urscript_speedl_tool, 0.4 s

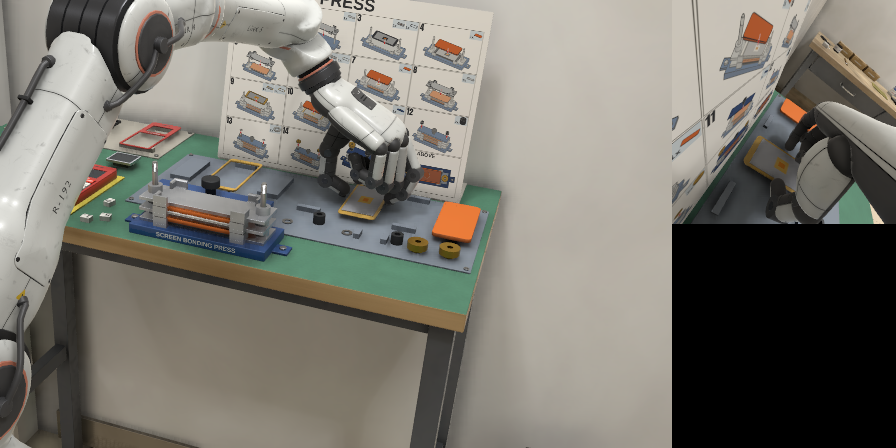R 92 509 1171, 2 100 2, 96 -1 -27, 33, tips 22 29 159, 22 104 161, 8 62 105, -14 57 94, -30 55 84. Base. Camera 523, 4 43 90, 100 -9 0

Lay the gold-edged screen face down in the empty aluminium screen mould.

speedl(in_tool([-0.001, -0.002, 0.018, 0.00, 0.00, 0.00]), a=5)
rq_move(194)
set_thumb([0.000, 0.000, 0.000])
set_index([0.000, 0.000, 0.000])
set_middle([0.000, 0.000, 0.000])
set_ring([0.000, 0.000, 0.000])
set_little([0.000, 0.000, 0.000])
set_base([0.000, 0.000, 0.000])
